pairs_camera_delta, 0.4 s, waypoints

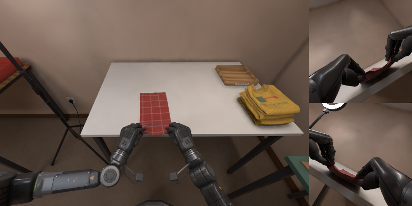R 66 120 607, -40 -19 90, -12 -96 -25, 0, tips 14 36 125, 21 49 125, 3 48 126, -12 47 122, -27 49 109. L -56 122 607, 39 -19 90, -11 96 25, 0, tips 15 -37 125, 22 -49 125, 4 -47 126, -13 -47 122, -27 -49 109. Base. Head 0 42. Camera 1347, 0 -69 -72

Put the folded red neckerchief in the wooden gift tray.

R: position x=+1 y=-48 z=-16 rotation rx=-6.9 ry=+0.0 rz=+0.0 thumb thumb_x=+2 thumb_y=+15 thumb_z=-5 index index_x=-1 index_y=-7 index_z=-3 middle middle_x=+1 middle_y=-5 middle_z=-2 ring ring_x=+0 ring_y=+1 ring_z=+0 little little_x=+0 little_y=+0 little_z=+0 | L: position x=-1 y=-49 z=-16 rotation rx=-7.0 ry=+0.0 rz=+0.0 grip=+1 thumb thumb_x=+2 thumb_y=-18 thumb_z=-7 index index_x=-2 index_y=+8 index_z=-3 middle middle_x=+0 middle_y=+4 middle_z=-2 ring ring_x=+0 ring_y=+0 ring_z=+0 little little_x=+0 little_y=-1 little_z=+0 | base forward=+0 left=+0 turn_left=+0.0 | head pan=-0.2 tilt=+0.0
